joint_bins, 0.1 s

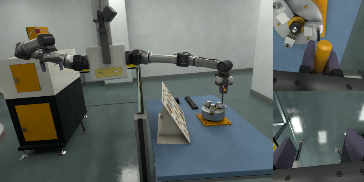R joints 145 67 -119 124 -61 98 -126, 364 -325 463, 0 0 -100, 0 -100 0, 94. L joints 65 74 -64 48 84 -87 137, 439 762 206, 0 0 -100, 27 96 0, 17. Torso joints 406. Base. Camera 1543 86 628, -95 8 -30, 11 99 -9

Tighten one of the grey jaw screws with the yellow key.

128 128 128 128 128 128 128 255 128 128 128 128 128 128 128 20 128 128 128 128
